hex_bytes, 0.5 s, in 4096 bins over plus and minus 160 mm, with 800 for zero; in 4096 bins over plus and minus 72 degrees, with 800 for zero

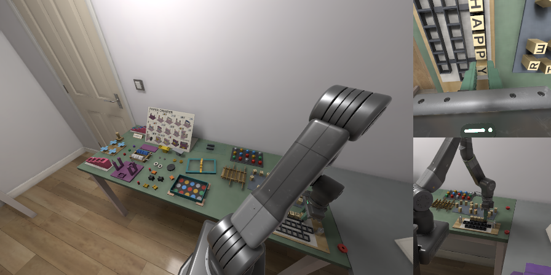R 464 697 303, 0 100 0, 32 0 95, 17. Base. Camera 751, 0 60 80, 100 0 0

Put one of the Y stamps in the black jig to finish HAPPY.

80280489D7FE7F57FFB5B800800800
